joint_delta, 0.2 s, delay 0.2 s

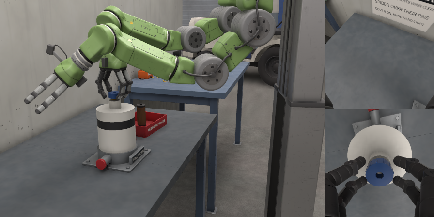R joints -33 21 34 55 124 142 -1, 522 84 245, 1 0 -100, -93 37 -1, 42, tips 19 -29 147, 18 29 146, -18 30 146, -18 -30 147. L joints 12 -2 35 83 22 -78 112, 667 326 291, 75 16 -65, 21 -98 0, 126, tips 19 98 129, 18 -98 131, -18 -98 131, -18 98 131. Torso joints 819. Base. Camera 201 1182 524, 13 -95 -28, -99 -13 -1

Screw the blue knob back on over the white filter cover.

R500470579430533455025501i500501500m500501500r500500500 Li500499499m500500500r500501499 B500500500
